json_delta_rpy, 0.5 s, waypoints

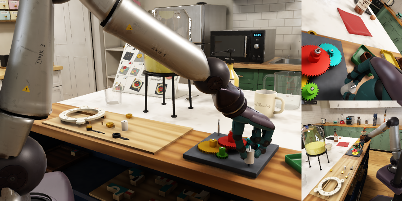R 579 34 53, 4 4 -100, 100 6 4, 14, tips 14 31 124, 24 59 126, 6 61 125, -10 42 56, -22 42 51. Base. Camera 187 -543 359, 24 94 -25, 97 -26 -3

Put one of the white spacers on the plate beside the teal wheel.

{"arm": {"position": {"x": 0.0, "y": -0.1, "z": -11.1}, "grip": 0.01, "thumb": {"thumb_x": 1.5, "thumb_y": 9.4, "thumb_z": -2.4}, "index": {"index_x": -0.9, "index_y": -6.3, "index_z": -2.3}, "middle": {"middle_x": -0.1, "middle_y": -4.1, "middle_z": -1.6}, "ring": {"ring_x": -0.5, "ring_y": -0.5, "ring_z": 0.5}, "little": {"little_x": 0.4, "little_y": 0.0, "little_z": 0.0}}, "base": {"forward": -0.3, "left": 0.4, "turn_left": 0.0}}
